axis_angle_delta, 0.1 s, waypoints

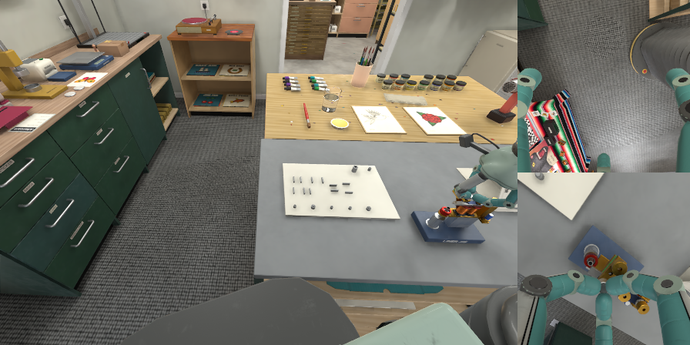R 260 -612 150, 13 -5 -99, -21 -98 2, 8, tips 0 -12 133, 10 6 134, -10 6 132. L 336 443 398, 0 0 -100, 0 -100 0, 142, tips 0 82 147, 71 -41 147, -71 -41 147. Base. Head -18 45. Camera 100 -26 565, 67 -22 -71, -31 -95 0

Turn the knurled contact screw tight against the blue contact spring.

right position: 0.0 0.0 -0.1; gripper: 1.6; thumb: 0.0 -0.3 0.0; index: 0.5 0.3 0.0; middle: -0.3 0.2 0.0
left position: 0.1 0.0 0.0; rotation: -0.44 -0.90 0.00 0.1
base: -0.1 0.0 0.0
head: 1.0 -0.3
